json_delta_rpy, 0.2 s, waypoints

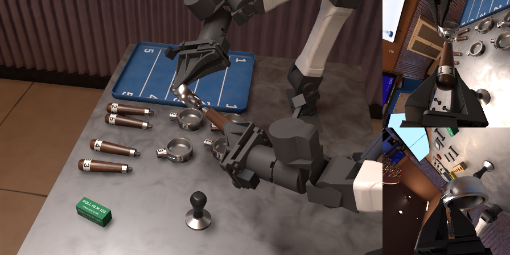R 415 -113 230, 34 86 -38, -54 -15 -83, 8. L 310 40 233, 67 -68 -29, -45 -6 -89, 29. Camera 404 690 819, -2 -75 -66, -100 2 0

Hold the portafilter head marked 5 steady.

{"right": {"grip": 0.00}, "left": {"position": {"x": 5.5, "y": -8.3, "z": -3.5}, "rotation": {"roll": -0.2, "pitch": 0.2, "yaw": -0.9}, "grip": 0.25}}
